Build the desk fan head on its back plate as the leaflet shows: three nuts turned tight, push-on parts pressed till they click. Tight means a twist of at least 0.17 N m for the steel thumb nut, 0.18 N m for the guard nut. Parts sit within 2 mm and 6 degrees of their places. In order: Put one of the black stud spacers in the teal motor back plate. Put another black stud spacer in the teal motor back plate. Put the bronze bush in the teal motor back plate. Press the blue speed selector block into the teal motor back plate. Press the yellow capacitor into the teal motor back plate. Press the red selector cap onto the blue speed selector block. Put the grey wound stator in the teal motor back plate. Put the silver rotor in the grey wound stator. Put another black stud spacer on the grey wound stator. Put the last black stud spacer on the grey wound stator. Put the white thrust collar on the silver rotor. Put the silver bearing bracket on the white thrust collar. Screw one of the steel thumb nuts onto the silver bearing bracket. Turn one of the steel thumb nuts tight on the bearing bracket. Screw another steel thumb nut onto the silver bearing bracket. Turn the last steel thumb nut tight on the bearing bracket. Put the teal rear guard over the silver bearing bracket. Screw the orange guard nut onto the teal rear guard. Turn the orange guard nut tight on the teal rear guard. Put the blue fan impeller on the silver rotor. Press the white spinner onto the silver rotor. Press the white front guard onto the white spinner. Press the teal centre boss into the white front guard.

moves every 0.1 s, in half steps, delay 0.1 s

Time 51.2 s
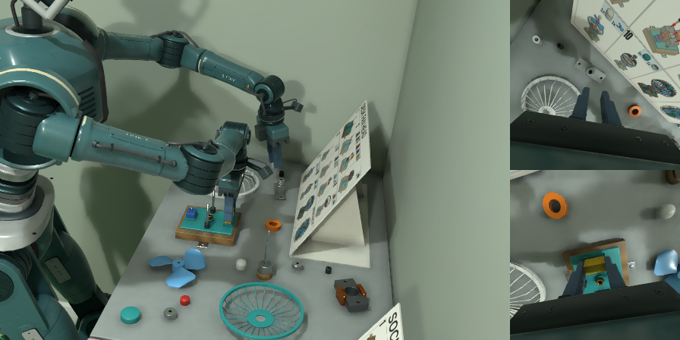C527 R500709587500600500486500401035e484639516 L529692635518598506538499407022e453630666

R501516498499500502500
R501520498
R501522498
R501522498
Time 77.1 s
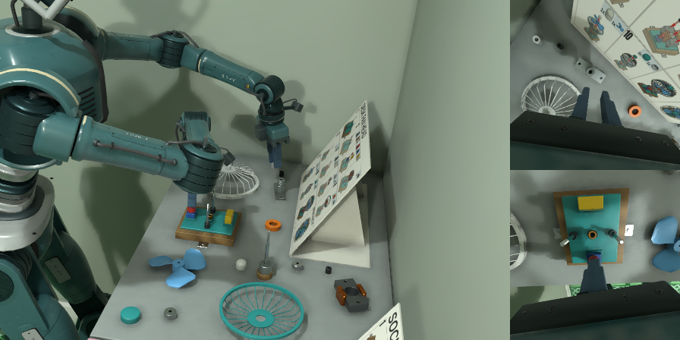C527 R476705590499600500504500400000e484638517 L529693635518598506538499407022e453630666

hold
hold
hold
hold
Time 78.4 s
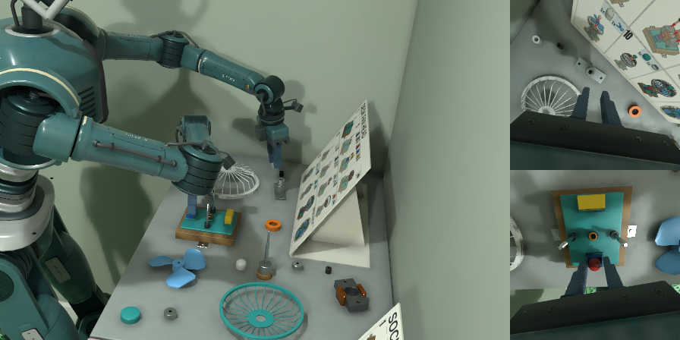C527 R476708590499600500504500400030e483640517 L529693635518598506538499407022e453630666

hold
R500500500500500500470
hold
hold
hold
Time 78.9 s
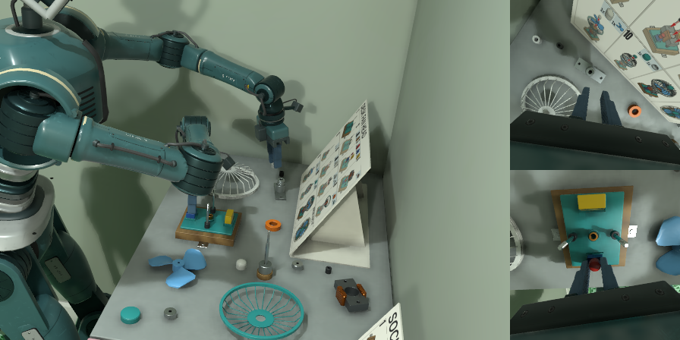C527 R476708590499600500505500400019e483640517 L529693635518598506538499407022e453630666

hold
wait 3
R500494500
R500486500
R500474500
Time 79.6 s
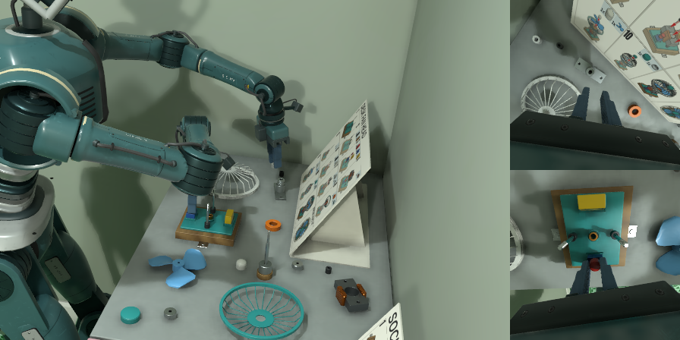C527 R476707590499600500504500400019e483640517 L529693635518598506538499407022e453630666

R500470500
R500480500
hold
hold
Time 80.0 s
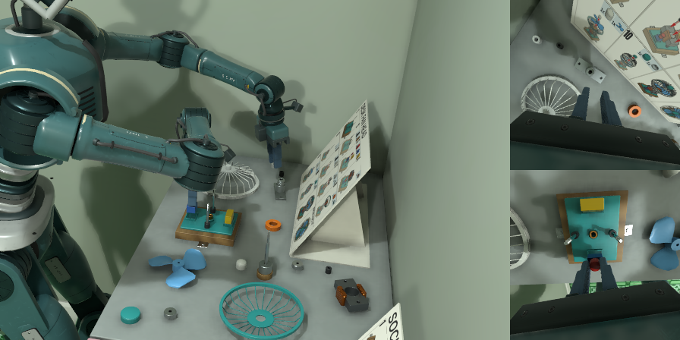C527 R477702590499600500504500400019e484637517 L529693635518598506538499407022e453630666

R499508502
R499516502
R499520502
R500516500
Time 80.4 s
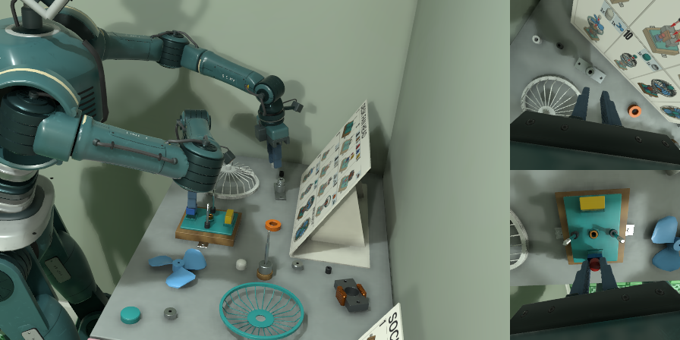C527 R476705590499600500504500400019e484638517 L529693635518598506538499407022e453630666

R500514500
R500512500
R500508500
hold
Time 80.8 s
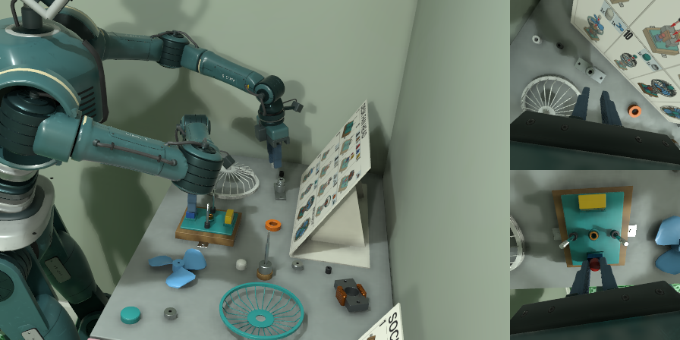C527 R476707590499600499504499400019e483639518 L529693635518598506538499407022e453630666

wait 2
R500504500
R500510500
R500514500
R500516500
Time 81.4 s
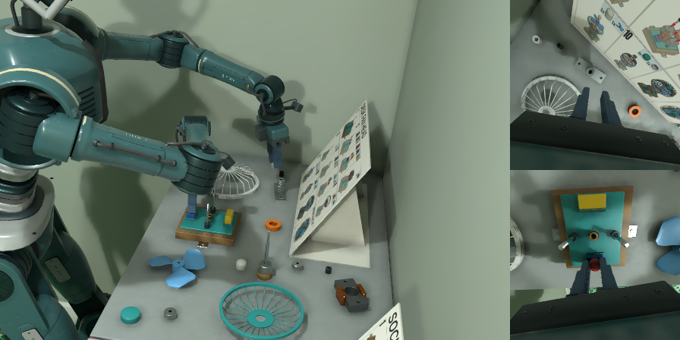C527 R476708590499600499504499400019e483640518 L529692635518598506538499407022e453630666

R500518500
R500520500
hold
R500522500
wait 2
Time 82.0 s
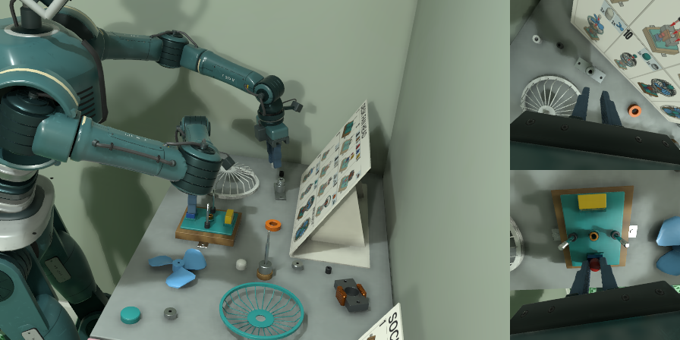C527 R476708590499600500504500400019e483640518 L529692635518598506538499407022e453630666

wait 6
R500508500
R500512500
hold
R500510500500500500514
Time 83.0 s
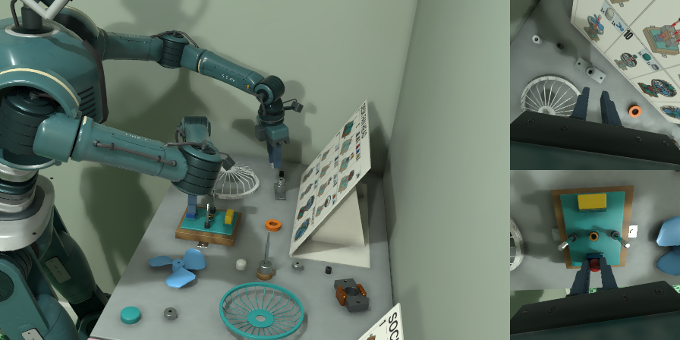C527 R476708590499600500504500400019e483640518 L529693635518598506538499407022e453630666

R500508500500500500508
hold
hold
hold
hold
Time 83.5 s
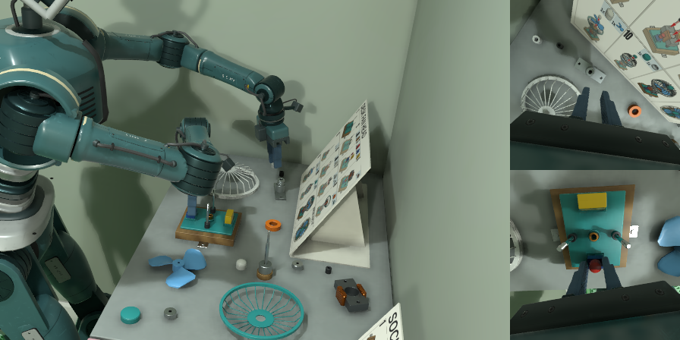C527 R476709590499600500504500400027e483640518 L529693635518598506538499407022e453630666

R498482499
R500458500
R502432501
R504418498500500500540
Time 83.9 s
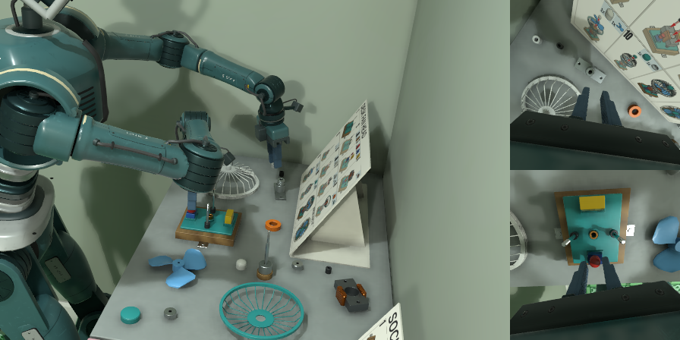C527 R476701590499600500504500400027e484636517 L529693635518598506538499407022e453630666

R520412487500498497540
R541416473499498494540
R566442457500496490540
R583470445501494486540
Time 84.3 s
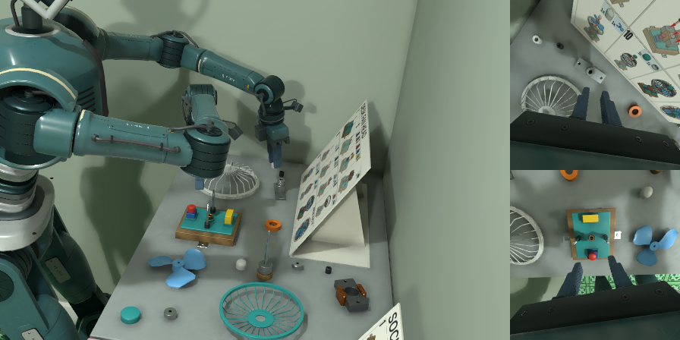C527 R485685585504600500506500400056e488626511 L529693635518598506538499407022e453630666

R590492438501494483540
R593502438501494483538
R593506438501494483500
R593504438501494483500
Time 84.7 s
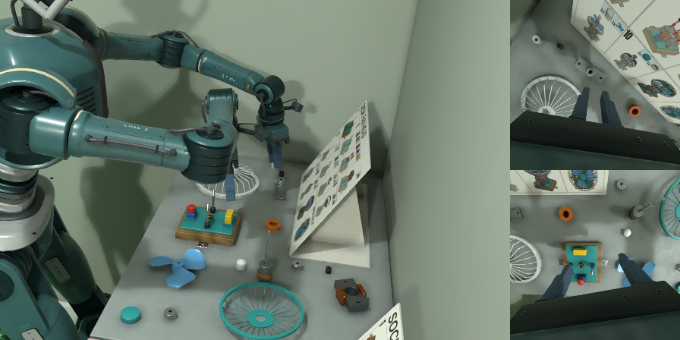C527 R504684572516599501511500401092e488623497 L529693635518598506538499407022e453630666

R596504437503494482500
R595504439503494482500
R593504438502494484500
R592504439502494484500
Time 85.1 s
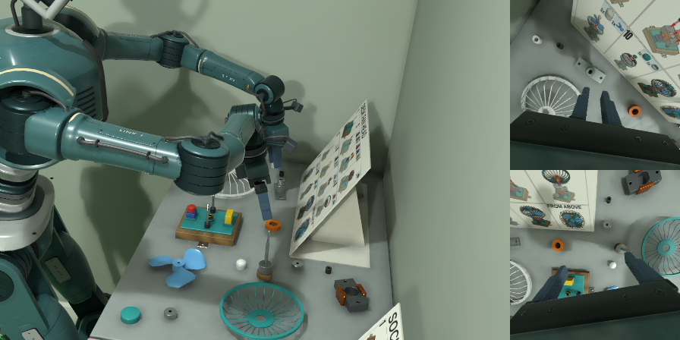C527 R521685561526596504515500401103e487623488 L529693635518598506538499407022e453630666

R593504438503494482500
R593504438503494482500
R593504438503494482500
R592504439503494482500
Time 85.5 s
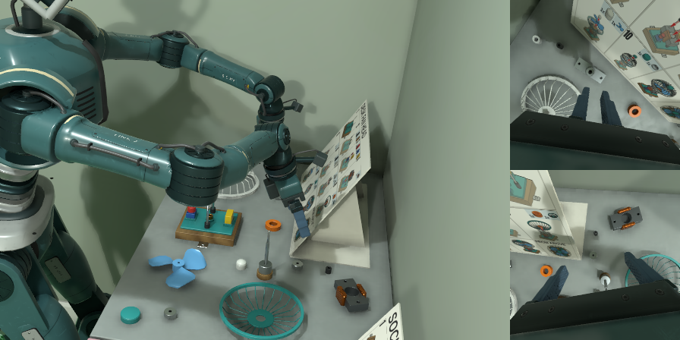C527 R541686548537593508519500402103e485623479 L529693635518598506538499407022e453630666

R593502438503494482500
R589506440503494482500
R584522443502494484500
R576544450503494487500
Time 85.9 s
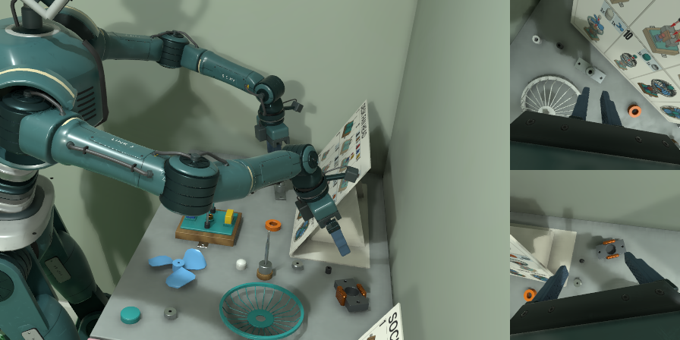C527 R560687535548587512524500403103e484625475 L529693635518598506538499407022e453630666

R554572466503496490500
R530590480
R512584491501500496500
R503562500
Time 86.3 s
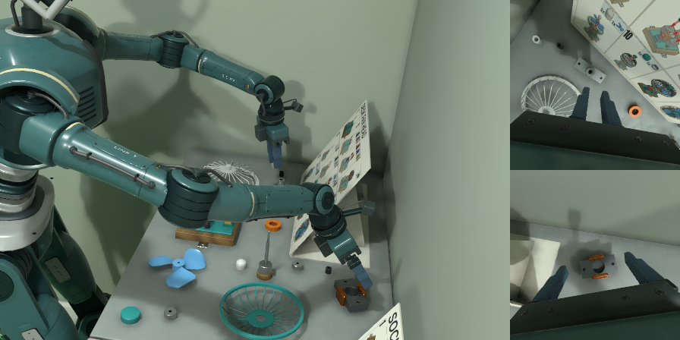C527 R570702527552584514526500403103e483632478 L529693635518598506538499407022e453630666

R498534503
R498514503
hold
hold
R500518503
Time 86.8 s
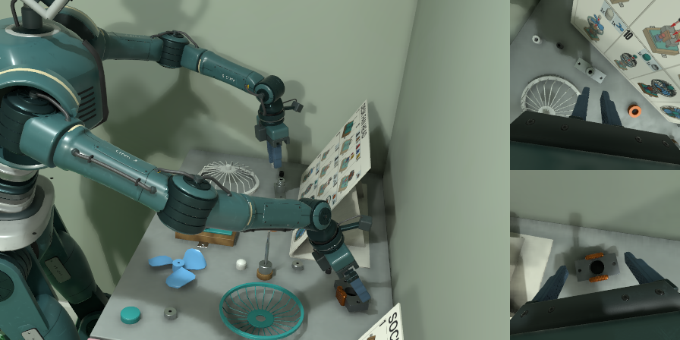C527 R570708527553583514526500403103e483637480 L529693635518598506538499407022e453630666

R502536501502500501500
R500544500
R500534500
R499522502
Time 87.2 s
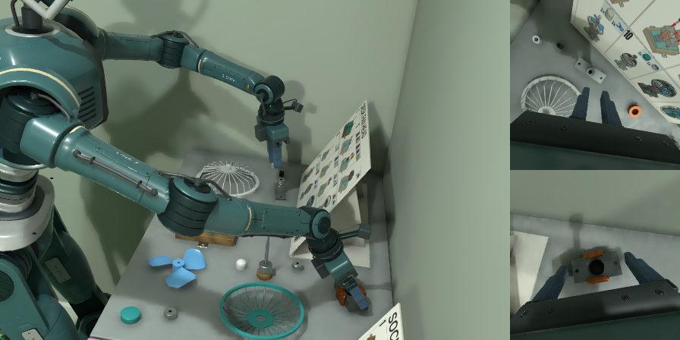C527 R570714528553584515526500403103e482640483 L529693635518598506538499407022e453630666

hold
hold
R500500500500500500460
R500500500500500500460
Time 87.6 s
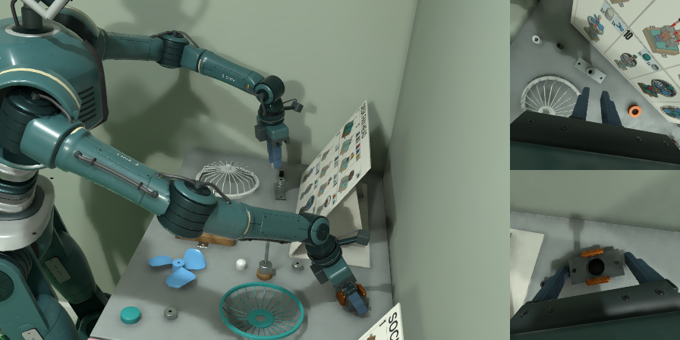C527 R570717528553584515526500403103e482641484 L529693635518598506538499407022e453630666

R500500500500500500460
R500500500500500500460
R500500500500500500490
R500500500500500500490
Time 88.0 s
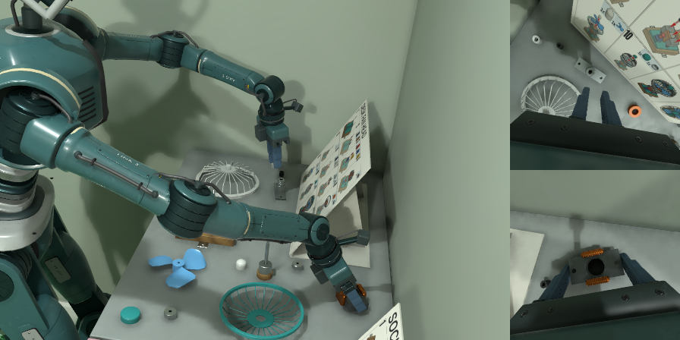C527 R570717528553584515526500403088e482641484 L529693635518598506538499407022e453630666

R500500500500500500490
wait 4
R500492500
R500482500
R500450500
R499422502
R487404510500502500500
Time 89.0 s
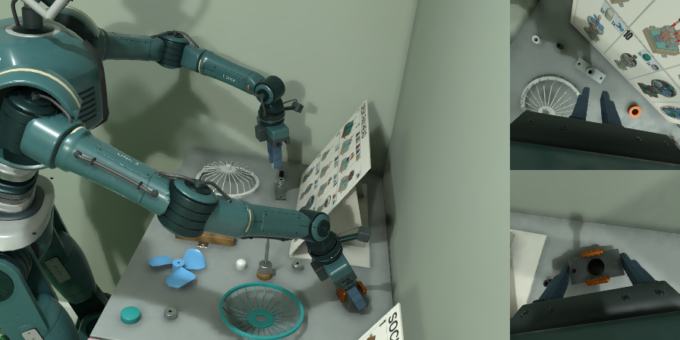C527 R570711528553584514526500403088e483637480 L530693635518598506538499407022e453630666

R472408524500504500500
R451424538500506500500
R434450550500510500500
R422470559500510500500
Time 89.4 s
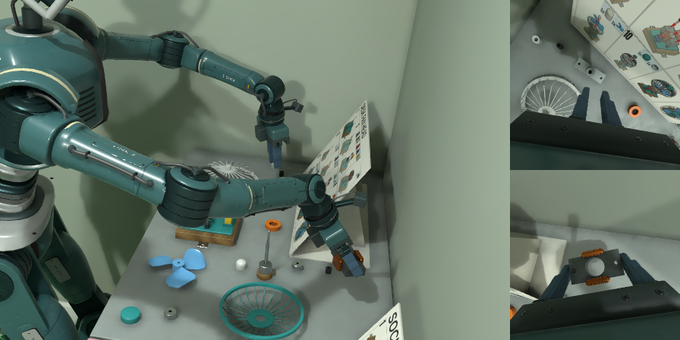C527 R564695532553584513523500403088e483630475 L529693635518598506538499407022e453630666

R420480562500512500500
R417486562500512500500
R419488564501512498500
R419490564501510498500
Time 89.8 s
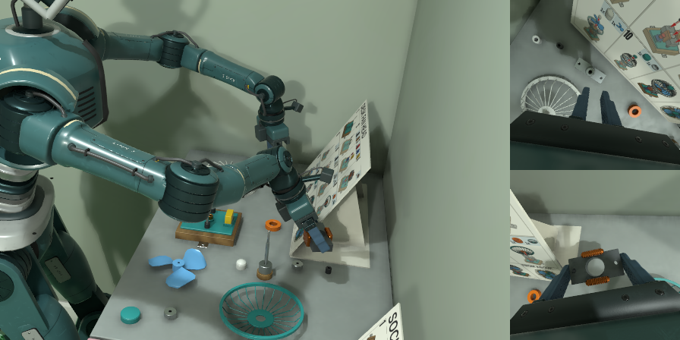C527 R548691544554584508515500401088e483628476 L529693635518598506538499407022e453630666

R417490562500510500500
R417490562500512500500
R417488562500512500500
R417488562500512500500
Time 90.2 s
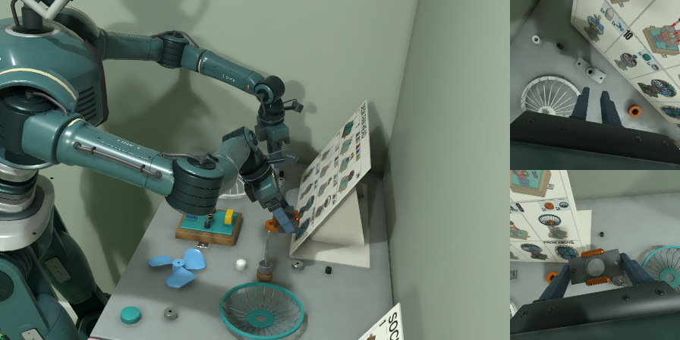C527 R531689557555584503507500400088e485629484 L529693635518598506538499407022e453630666

R418488561500512500500
R417490562500510500500
R417488562500510500500
R418488561500512500500e495518579
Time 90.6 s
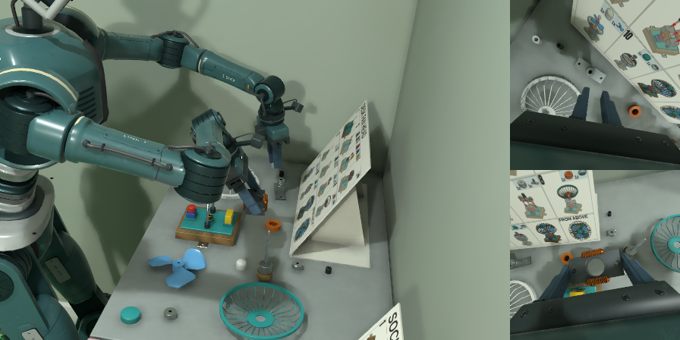C527 R513687570555584499498500400088e487631497 L529693635518598506538499407022e453630666

R417490562500512500500e493506585
R418502561500510500500e492490587
R427514555500510500500e489478587
R449532537e488494559
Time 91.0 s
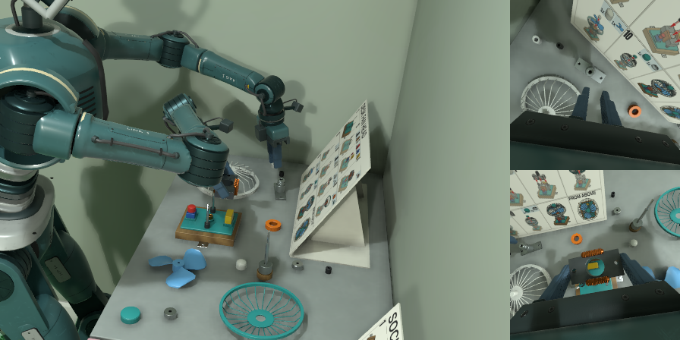C527 R496686583555583494490499401088e486632515 L529693635518598506538499407022e453630665

R474538518
R489528504
R497510500500502500500
R499500502
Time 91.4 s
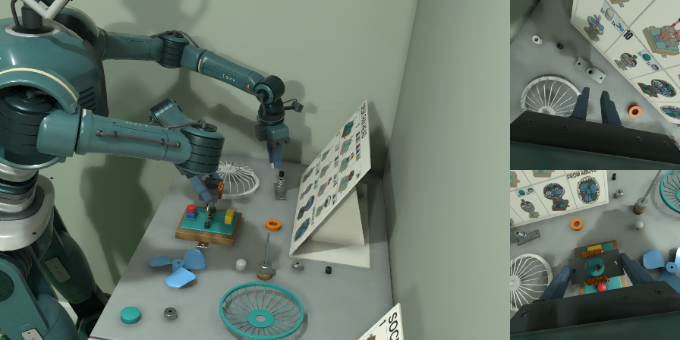C527 R489692588554584492487499401088e484632524 L529693635518598506538499407022e453630666

hold
hold
R500502500
R500506500501500498500
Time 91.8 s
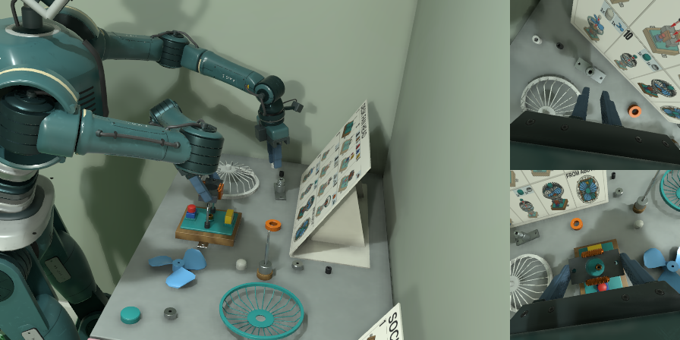C527 R489693589554584492486499401088e484633524 L529693635518598506538499407022e453630666

R500510500
R500510500
R500510500
R500510500
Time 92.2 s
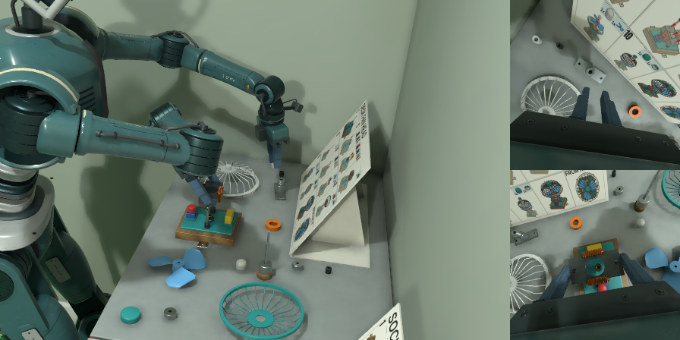C527 R489695589555583492486500401088e483634524 L529693635518598506538499407022e453630666

R500510500
R500506500
R497502500
hold
